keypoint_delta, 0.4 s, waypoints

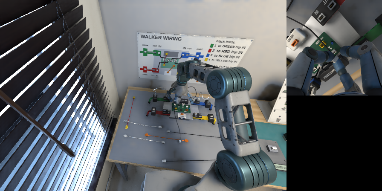R 220 690 571, 0 100 1, 15 -1 99, 3, tips 0 -13 156, 30 0 157, 0 8 156, -102 0 153. Base. Camera 807, 0 75 66, 100 0 0

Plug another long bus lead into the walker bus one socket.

R500500500501501505499501496t500520488i500500500m500469476r500500500 B500500500
